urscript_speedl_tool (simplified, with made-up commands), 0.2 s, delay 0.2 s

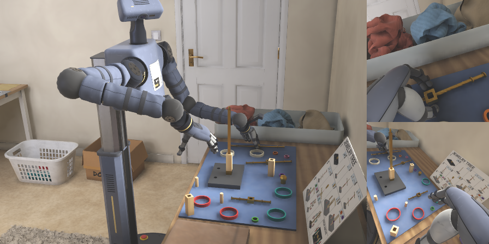R 21 579 1272, -11 95 28, 94 0 35, 96, tips 15 -12 123, 21 106 124, 4 106 125, -13 107 122, -28 104 102. L 352 865 1935, 39 92 -6, -14 0 -99, 40, tips 15 -19 124, 23 -74 126, 6 -74 125, -10 -40 66, -22 -39 59. Base. Camera 892, -1 35 94, 100 4 0

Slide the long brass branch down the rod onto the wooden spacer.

right: speedl(in_tool([0.000, 0.000, 0.000, 0.00, 0.00, 0.00]), a=5)
right: rq_move(0)
right: set_thumb([0.000, 0.000, 0.000])
right: set_index([0.000, 0.000, 0.000])
right: set_middle([0.000, 0.000, 0.000])
right: set_ring([0.000, 0.000, 0.000])
right: set_little([0.000, 0.000, 0.000])
left: speedl(in_tool([0.000, 0.000, 0.000, 0.01, 0.00, -0.02]), a=5)
left: rq_move(176)
left: set_thumb([0.000, -0.013, 0.000])
left: set_index([0.000, 0.020, 0.000])
left: set_middle([0.000, 0.017, -0.001])
left: set_ring([0.000, 0.000, 0.000])
left: set_little([0.000, 0.000, 0.000])
set_base([0.000, 0.000, 0.00])
